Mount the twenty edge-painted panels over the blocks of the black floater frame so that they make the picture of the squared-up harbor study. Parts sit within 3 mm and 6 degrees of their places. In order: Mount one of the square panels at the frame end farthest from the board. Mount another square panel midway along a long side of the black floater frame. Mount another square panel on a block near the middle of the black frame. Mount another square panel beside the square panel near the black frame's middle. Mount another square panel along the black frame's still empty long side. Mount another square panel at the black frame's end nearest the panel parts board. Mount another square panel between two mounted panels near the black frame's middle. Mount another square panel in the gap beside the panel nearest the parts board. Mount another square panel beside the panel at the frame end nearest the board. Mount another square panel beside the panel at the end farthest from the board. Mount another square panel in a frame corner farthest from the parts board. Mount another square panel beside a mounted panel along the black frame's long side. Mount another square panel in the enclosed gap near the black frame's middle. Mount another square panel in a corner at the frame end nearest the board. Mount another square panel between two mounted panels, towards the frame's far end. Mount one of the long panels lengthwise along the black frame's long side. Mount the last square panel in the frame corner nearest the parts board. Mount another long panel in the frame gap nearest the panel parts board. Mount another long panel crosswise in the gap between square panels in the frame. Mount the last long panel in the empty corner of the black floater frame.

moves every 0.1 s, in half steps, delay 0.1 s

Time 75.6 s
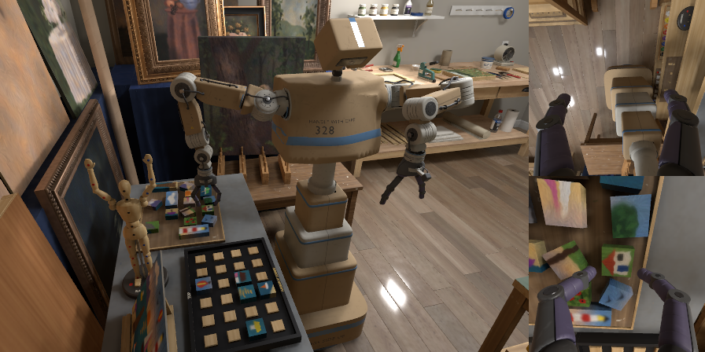C531 R442711552500600500598500521057t500463646i500537647e432585553 L620657485500600500403500474126t500575646i500426647e659578520

hold
hold
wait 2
R503500501
hold
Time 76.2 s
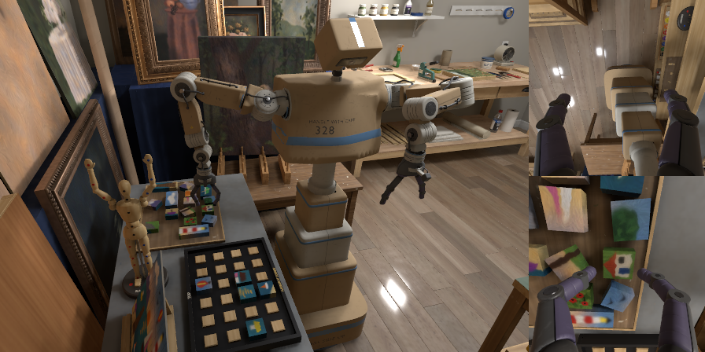C531 R442712552500600500598500521057t500463646i500537647e432586553 L620657485500600500403500474126t500575646i500426647e659578520

R503498501
hold
hold
R502512504e496518477
R503528503e494534457
